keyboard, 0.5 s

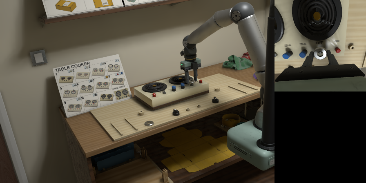R 252 574 1568, 0 100 0, 90 0 43, 46. Base. Camera 690, -4 36 93, 99 11 0

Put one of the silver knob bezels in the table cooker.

> f21 x10
